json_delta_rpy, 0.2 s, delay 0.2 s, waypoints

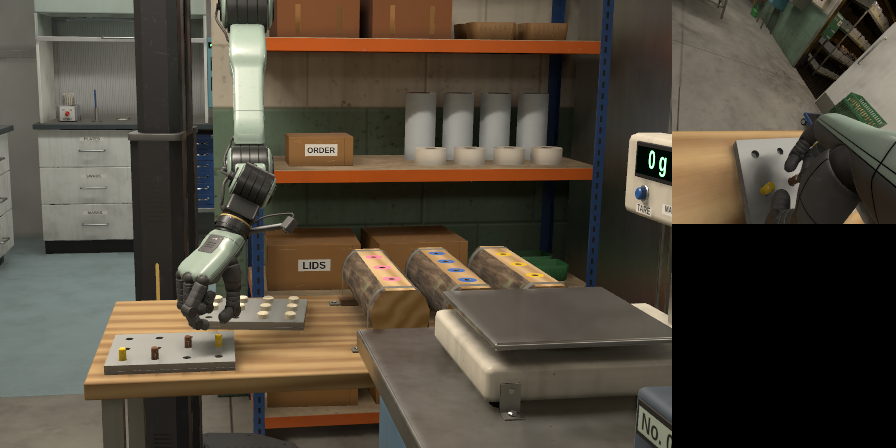R 83 -652 849, 0 0 -100, -60 -80 0, 14, tips 22 33 129, 23 80 131, 8 52 89, -14 48 80. Base. Camera 294 -2102 1302, 0 98 -18, 100 0 1

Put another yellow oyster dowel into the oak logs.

{"arm": {"position": {"x": 4.9, "y": -3.1, "z": -31.8}, "grip": 0.05, "thumb": {"thumb_x": 0.0, "thumb_y": 4.0, "thumb_z": 0.0}, "index": {"index_x": 0.8, "index_y": -8.3, "index_z": 0.1}, "middle": {"middle_x": 0.0, "middle_y": 0.2, "middle_z": -0.4}, "ring": {"ring_x": 0.0, "ring_y": 0.0, "ring_z": 0.1}}, "base": {"forward": -0.5, "left": 0.0, "turn_left": 0.0}}
